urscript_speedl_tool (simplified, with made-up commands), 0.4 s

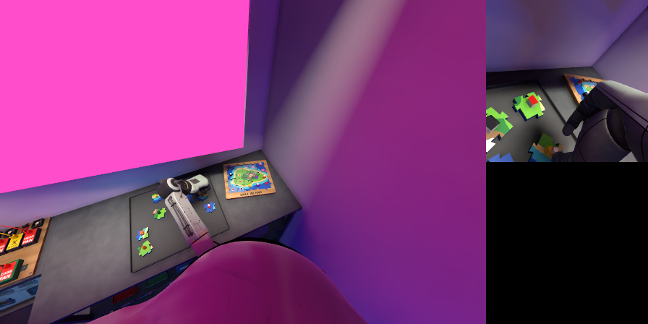R -230 804 470, 3 100 4, 61 -5 79, 15, tips 19 32 148, 21 80 150, 8 52 89, -14 48 80. Base. Head 9 50. Camera 868, 0 76 65, 100 0 0

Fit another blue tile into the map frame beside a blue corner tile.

speedl(in_tool([0.005, -0.008, -0.001, 0.00, -0.01, 0.02]), a=5)
rq_move(221)
set_thumb([0.000, 0.000, 0.000])
set_index([0.000, 0.000, 0.000])
set_middle([0.000, 0.000, 0.000])
set_ring([0.000, 0.000, 0.000])
set_base([0.000, 0.000, 0.000])
set_head([0.00, 0.00])
